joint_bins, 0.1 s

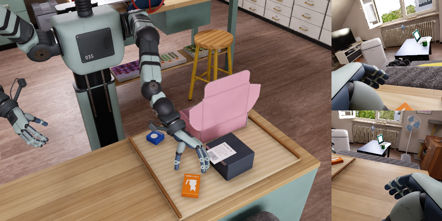R joints 158 27 -38 124 -46 -4 -9, 454 -292 1051, 12 66 -74, 98 -18 0, 72, tips 13 -3 105, 18 81 105, 3 82 105, -10 82 102. L joints 105 -13 17 46 29 1 46, 770 66 985, 50 -33 -80, -72 -67 -17, 72, tips 13 3 105, 18 -81 105, 3 -81 106, -10 -82 102. Torso joints 749. Base. Camera 1314 -254 1683, -72 33 -60, 46 89 -5

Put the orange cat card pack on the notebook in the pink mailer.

128 128 128 128 128 128 128 228 128 128 128 128 128 128 128 128 128 128 128 128 116 126 125 115 127 127 127 228 128 128 128 128 128 128 128 128 128 128 128 128 128 128 128 128
